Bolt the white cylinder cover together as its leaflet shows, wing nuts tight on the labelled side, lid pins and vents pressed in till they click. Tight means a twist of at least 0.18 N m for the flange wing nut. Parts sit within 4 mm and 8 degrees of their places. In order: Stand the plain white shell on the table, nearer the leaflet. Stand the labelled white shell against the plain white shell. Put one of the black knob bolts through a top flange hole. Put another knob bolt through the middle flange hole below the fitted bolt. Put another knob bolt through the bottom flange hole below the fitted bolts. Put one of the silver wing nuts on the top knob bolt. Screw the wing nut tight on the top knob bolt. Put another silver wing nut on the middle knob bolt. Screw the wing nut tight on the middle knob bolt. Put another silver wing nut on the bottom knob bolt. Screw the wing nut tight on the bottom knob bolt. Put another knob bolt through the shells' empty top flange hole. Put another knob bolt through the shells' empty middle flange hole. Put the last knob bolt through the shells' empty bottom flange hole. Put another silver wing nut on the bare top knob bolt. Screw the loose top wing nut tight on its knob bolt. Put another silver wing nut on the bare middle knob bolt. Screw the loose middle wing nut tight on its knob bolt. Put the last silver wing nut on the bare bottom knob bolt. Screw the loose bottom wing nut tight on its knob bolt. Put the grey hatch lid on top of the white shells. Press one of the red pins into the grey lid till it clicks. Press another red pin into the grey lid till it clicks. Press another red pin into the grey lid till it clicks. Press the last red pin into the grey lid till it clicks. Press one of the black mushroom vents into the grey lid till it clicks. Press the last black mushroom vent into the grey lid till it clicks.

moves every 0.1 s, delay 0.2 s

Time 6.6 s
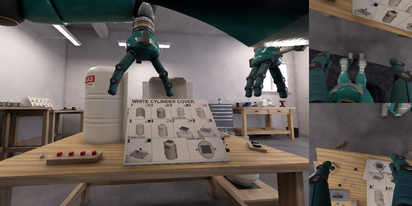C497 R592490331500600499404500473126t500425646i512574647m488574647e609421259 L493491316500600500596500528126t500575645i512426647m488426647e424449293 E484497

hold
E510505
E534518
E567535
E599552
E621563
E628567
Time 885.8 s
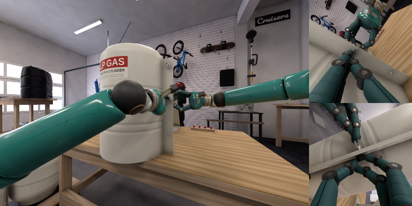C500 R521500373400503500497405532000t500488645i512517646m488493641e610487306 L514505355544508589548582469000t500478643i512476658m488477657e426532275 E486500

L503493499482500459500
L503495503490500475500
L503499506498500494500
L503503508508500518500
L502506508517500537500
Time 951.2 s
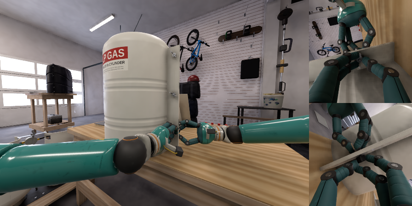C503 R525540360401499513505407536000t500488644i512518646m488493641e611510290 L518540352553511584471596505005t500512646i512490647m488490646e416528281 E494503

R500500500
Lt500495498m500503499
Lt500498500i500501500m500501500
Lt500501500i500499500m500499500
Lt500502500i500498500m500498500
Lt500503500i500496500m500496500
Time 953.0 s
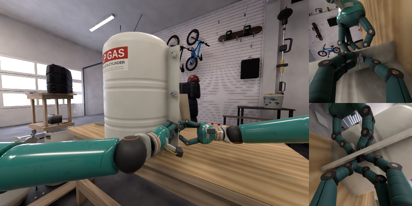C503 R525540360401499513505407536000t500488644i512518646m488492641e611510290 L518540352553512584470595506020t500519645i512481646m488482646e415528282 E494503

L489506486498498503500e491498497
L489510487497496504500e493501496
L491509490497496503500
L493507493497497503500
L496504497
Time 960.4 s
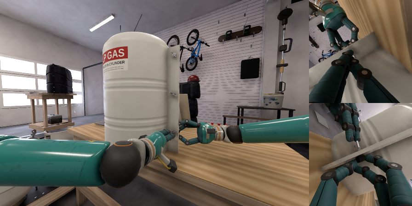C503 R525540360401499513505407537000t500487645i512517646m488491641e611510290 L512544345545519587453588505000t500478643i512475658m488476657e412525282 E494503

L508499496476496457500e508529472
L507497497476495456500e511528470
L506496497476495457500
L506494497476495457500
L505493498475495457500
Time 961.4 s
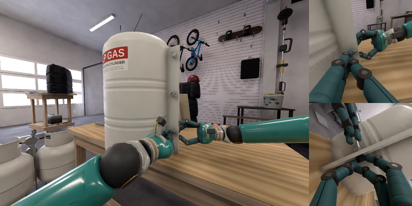C503 R525540360401499513505407537000t500487645i512517646m488491641e611510290 L519540342557512581581509442000t500478643i512475658m488476657e428553251 E494503

L500499501496499492500
hold
L500500500
hold
L503500502500500500500
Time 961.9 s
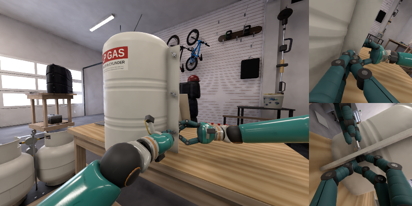C503 R525540360401499513505407536000t500487645i512517646m488491641e611510290 L519538342557507582579465449000t500478643i512475658m488476657e436557243 E494503

L506501505502500502500
L507504507510502518500
L506507505520504535500e477487531
L501509503524504542500e470483534
L498509501524505543500
L497508501524505543500
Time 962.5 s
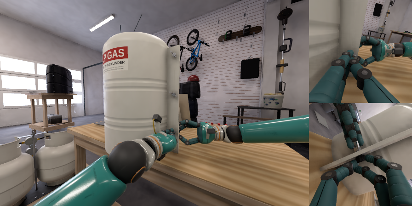C503 R525540360401499513505407536000t500487645i512517646m488491641e611510290 L521539344557510582582495443000t500478643i512475658m488476657e433554251 E494503

L495507502524505543500
L494506503524505543500e479473533
L493505503524505543500e482470533
Ri500470485 L493503504524505543500e486470531
L493501504524505543500e490470529
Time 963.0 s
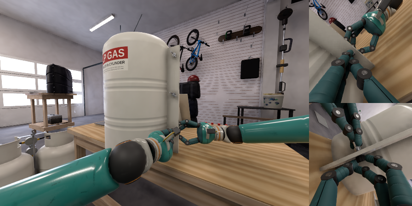C503 R525540360401499513505407536000t500487645i512517646m488491641e611510290 L519544345553517583544578456000t500478643i512475658m488476657e419542268 E494503

L492500504524505543500e493470527
L492498505524505543500e496469525
L493496505524505543500e499469524
L494495504525505544500e501470523
L495494504525505543500e504471521
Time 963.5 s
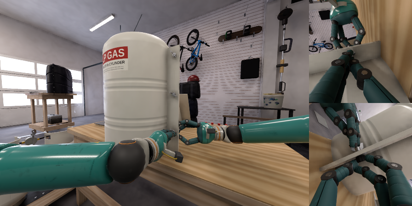C503 R525540360401499513506407537000t500487645i512517646m488491641e611510290 L514545348546519587464593498000t500478643i512475658m488477657e414526283 E494503

L497492503524505543500e506470519
L498491502524505543500e508470518
L499491502524505543500e510471517
L501492501524505543500e512472516
L503492500523505540500e513473514
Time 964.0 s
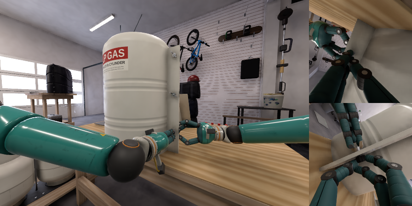C503 R525540361401499513506407537000t500487645i512517646m488491641e611510290 L511541350541513590411528536000t500478643i512475658m488477657e416509294 E494503

L503495499514503524500
L502499499504501508500
hold
hold
L499504497489498481500
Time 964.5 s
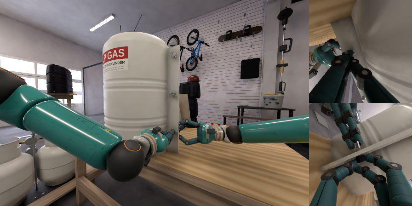C503 R525540361401499513505407537000t500487645i512517646m488491641e611510290 L511537350541507591416465541000t500478643i512475658m488477657e420498299 E494503

L497507494479496463500e486525487
L495509492475495457500e485528484
L496509492475495457500e485529482
L499509494475495457500e489530481
L502508496476495457500e493529480
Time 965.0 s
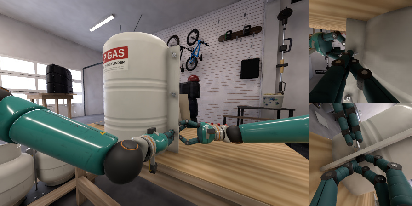C503 R525540360401499513505407537000t500487645i512517646m488491641e611510290 L510540348541512591409515539000t500478643i512475658m488476657e415507295 E494503

L505506496476495457500e496529480
L506505496475495457500e498529479
L507504496475495457500e500529477
L508502496476495457500e502528476
L508501495476495456500e504529475
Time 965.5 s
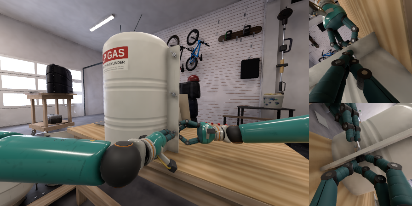C503 R525540360401499513505407537000t500487645i512517646m488491641e611510290 L512544345545519587453588504000t500478643i512475658m488476657e412523284 E494503

L507499496476496457500
L507497496476496457500
L507496497476495457500e514529470
L506494497476495457500e517526470
L505493498476495457500e520525468
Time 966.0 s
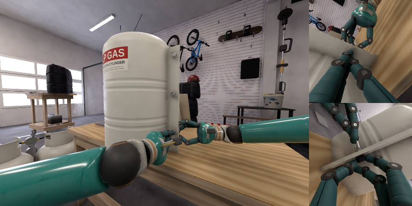C503 R525540360401499513505407537000t500487645i512517646m488491641e611510290 L516544343553519583533585460000t500478643i512475658m488476657e415539269 E494503

L504492499476495457500e524523468
L503492500476495457500e527521468
L501491500476495457500
L500492501478496460500
L502495504487497476500
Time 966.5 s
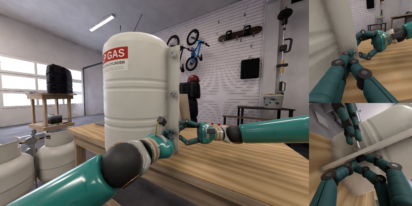C503 R525540360401499513505407536000t500487645i512517646m488491641e611510290 L519540342557511582581508442000t500478643i512475658m488476657e427552253 E494503

L504499507497499495500
L505504507510502518500
L505507505520504535500e477486531
L502509503524504542500e472482535
L499509501525505544500
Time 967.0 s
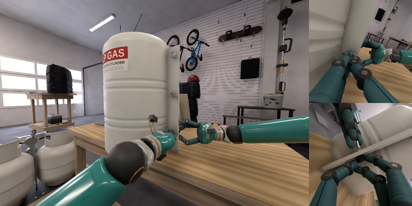C503 R525540360401499513505407536000t500487645i512517646m488491641e611510290 L521538344557508582581478446000t500478643i512475658m488476657e434555249 E494503

L496508501524505544500
L495507502524505543500
L494506503524505543500e481472532
L493505503524505543500e484469532
L493503504525505543500e487468531
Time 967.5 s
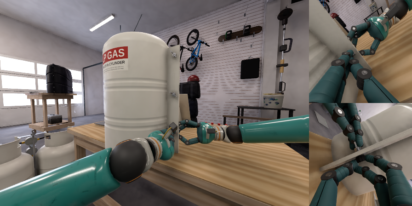C503 R525540360401499513505407536000t500487645i512517646m488491641e611510290 L520543345554516582556566450000t500478643i512475658m488476657e421544266 E494503

L493501504525505543500e491469528
L492500504524505544500e494469526
L493498504524505544500e497469525
Rt500526486 L493496504524505543500m500511499e500469523
L494495504524505543500i500509499m500512498e502469522
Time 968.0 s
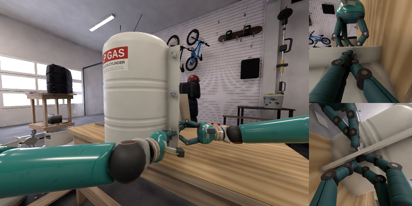C503 R525540360401499513506407537000t500487645i512517646m488491641e611510290 L515545348547519586480597490000t500478643i512475658m488477657e414527282 E494503

L496494503524505543500e504470520
L497493502524505543500m500507499e506471519
L498492502525505544500m500510499e508470518
L499492502525505544500m500509499e510470516
L501491501524505544500m500508499e513470515
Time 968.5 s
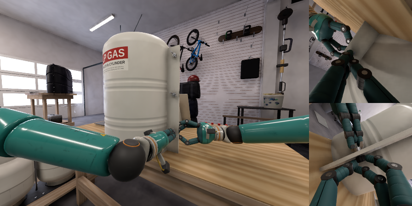C503 R525540361401499513506407537000t500487645i512517646m488491641e611510290 L511542350541514590417546531000t500478643i512475658m488478657e416511293 E494503

L503492500522505540500m500506499e514473513
L503496499514503525500m500507499e510483508
Lm500508499e505495503
L502500500500500501500
L501501500
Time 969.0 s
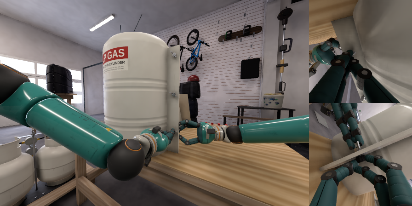C503 R525540360401499513505407537000t500487645i512517646m488491641e611510290 L511537351542507591415466541000t500478643i512475658m488477657e421496300 E494503

L501501499498500497500
L499504497489498482500
L496507494480496465500
L495508492476495458500i500509499e483529484
L495508492475495457500e485527483
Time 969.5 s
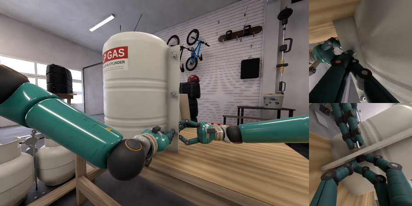C503 R525540360401499513505407536000t500487645i512517646m488491641e611510290 L511538350541508591412478542000t500478643i512475658m488477657e420499299 E494503

L500508493475495457500e488528482
L503508496476495457500e492529482
L505506497476495457500e494528481
L506505496476495457500e496528480
L507504495476495457500e498529478
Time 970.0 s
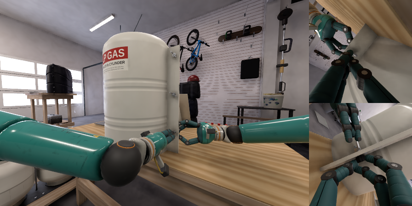C503 R525540360401499513505407536000t500487645i512517646m488491641e611510290 L510543346542517589427565522000t500477643i512475658m488476657e413515290 E494503

L507503496476496457500e500529477
L507501496476496457500e502529476
L508499496476495457500e506530474
L508497496476495458500e509529472
L507495496476496458500e511528471
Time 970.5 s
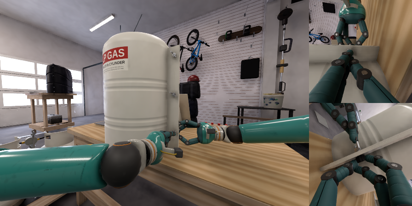C503 R525540360401499513505407536000t500487645i512517646m488491641e611510290 L514545344549520585501597477000t500477643i512475658m488476657e412530278 E494503

L506494497476496457500e514528470
L505493498476495457500e518527468
L504492499476495457500e522525467
L503492499476495457500e525523467
L501492500476495458500e528520468
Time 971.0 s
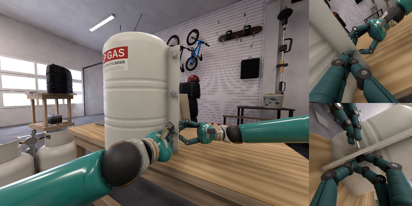C503 R525540360401499513505407536000t500487645i512517646m488491641e611510290 L519542342556515582569547444000t500477643i512475658m488476657e420546262 E494503

L500492502478495460500e529516471
L501495505487497476500e521508485
L504499507497499495500e509501501
L506503506510502517500
L505507505520504535500
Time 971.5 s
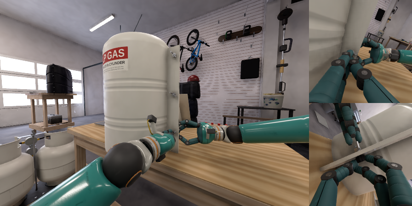C503 R525540360401499513505407536000t500487645i512517646m488491641e611510290 L520538343557508582579468448000t500477643i512475658m488476657e433555248 E494503

L501509503524505542500e475480534
L499509501524505543500e474477534
L496508502525505543500e476474534
L495507503525505543500e479472533
L494506503524505543500e484471532
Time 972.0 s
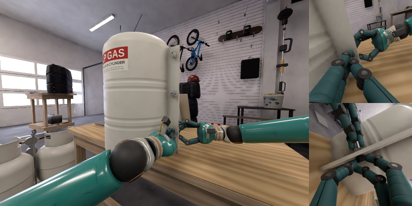C503 R525540361401499513505407536000t500487645i512517646m488491641e611510290 L521541345556514582574535443000t500477643i512475658m488477657e424547262 E494503

L494505503524505543500e487470530
L493503504524505543500e491469529
L492501505524505543500e494469528
L493499505524505543500e496469526
L493498505524505543500e499469524
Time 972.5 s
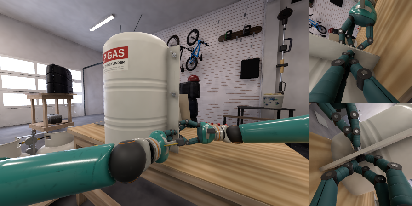C503 R525540360401499513506407536000t500487645i512517646m488491641e611510290 L517545347550519584511595472000t500477643i512475658m488477657e415532278 E494503

R500500500500500500500 L494496504524505542500e502469522
L494494504525505542500e504469521
L495493504525505543500e506469519
R500500499 L497492503524505543500e508470518
L498491503524505543500e511471517
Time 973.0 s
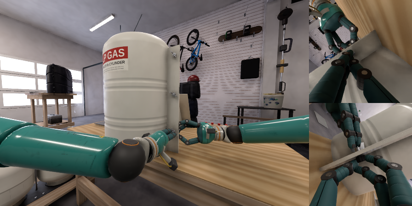C503 R525540361401499513506407537000t500487645i512517646m488491641e611510290 L512543349543517588435574518000t500478643i512475658m488478657e415515291 E494503

L500490502525505543500e513471516
L502491501525505542500e515471514
Ri500471486 L503491500523504540500e515474512
L503495499513502524500e510485507
L503499499504501508500e505494503
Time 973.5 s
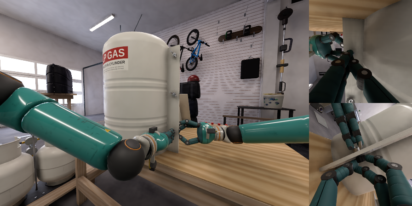C503 R525540361401499513506407537000t500487645i512517646m488491641e611510290 L511539351541509591410489542000t500477643i512475658m488478657e420499299 E494503

hold
hold
L499504496488498481500
L497507493478496462500e483527488
L496509492475495456500e483531485
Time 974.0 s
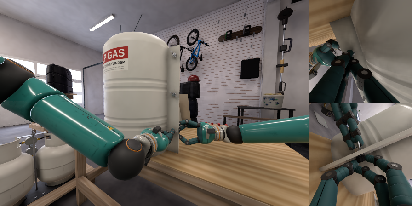C503 R525540361401499513506407537000t500487645i512517646m488491641e611510290 L511537351541507591416464541000t500477643i512475658m488478657e423494301 E494503

L497509492475495456500e484530483
L500509493475495457500e487529482
L503508495475495457500e490530482
L505507496475495456500e493530481
L506506496476495457500e495529480
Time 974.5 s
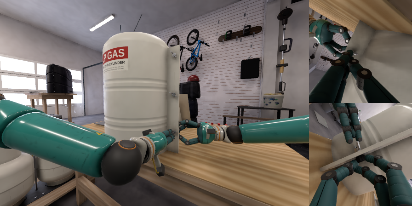C503 R525540360401499513506407537000t500487645i512517646m488491641e611510290 L510542347542515590419550529000t500477643i512475658m488476657e414509293 E494503

L507504496476495457500e497529479
L507502495475496456500e499530477
L507500496476496457500e501530476
L508499496476495457500e505530474
L508497496475495457500e508530473
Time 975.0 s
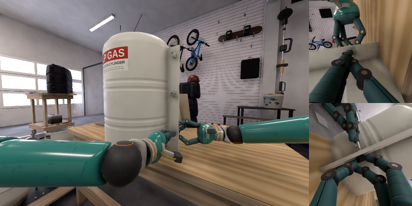C503 R525540360401499513506407537000t500487645i512517646m488491641e611510290 L514544345548520586485598486000t500477643i512475658m488476657e412525282 E494503

L507495496476495457500e510529471
L506494497476495457500e513529470
L505493498476495457500e517528468
L504492499476495457500e521527467
L503491500476495457500e524525466
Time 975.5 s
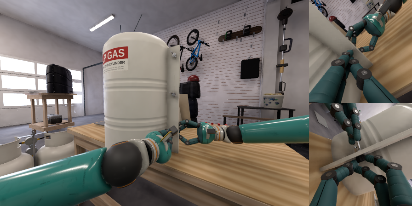C503 R525540360401499513506407537000t500487645i512517646m488491641e611510290 L518542342555516582560561448000t500477643i512475658m488476657e417541267 E494503

L501491500476495456500e527522466
L500492501477495459500
L501495504486497475500
L504499507498500495500
L505504507511502518500
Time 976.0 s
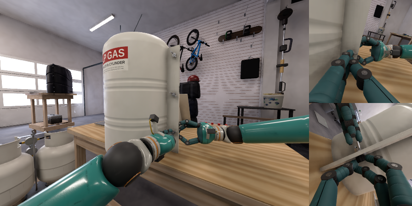C503 R525540360401499513506407537000t500487645i512517646m488491641e611510290 L520538342557508582580473447000t500477643i512475658m488476657e430554250 E494503

L505507505520504535500
L502509503524505542500e475479536
L499509502525505543500e474475536
L497508502525505544500e477472535
L495507502525505544500e481470533
